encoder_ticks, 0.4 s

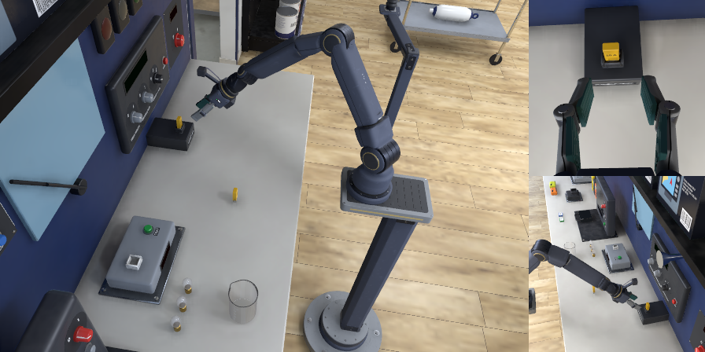R joints 39 35 19 99 45 11 -68, 667 -187 139, 69 0 -72, -1 -100 0, 50. Camera 349 865 1008, 6 -68 -73, -99 -14 6
2488,2445,2261,3171,2560,2171,1269,50

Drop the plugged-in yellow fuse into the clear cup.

2410,2533,2205,3066,2541,2173,1312,51
